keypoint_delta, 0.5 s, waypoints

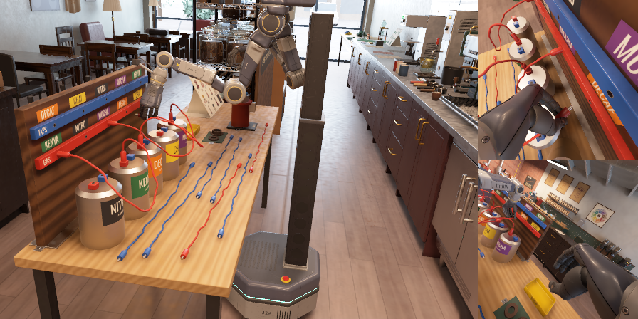R -6 336 2132, -41 88 -24, -84 -47 -28, 26, tips 15 26 124, 21 67 125, 4 67 125, -12 68 121, -28 70 109. L -371 465 1611, -29 85 44, 14 -41 90, 10, tips 17 -34 125, 16 -60 127, 3 -58 126, -13 -50 122, -28 -52 109. Base. Camera 734, 2 37 93, 100 -4 0

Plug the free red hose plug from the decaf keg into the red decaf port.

R500500500496498499504502501t500500500i500500500m500500500r500500500l501499500 L480495493525505501522496520t502467486i504523491m501510495r500500500l500500500 B500500500
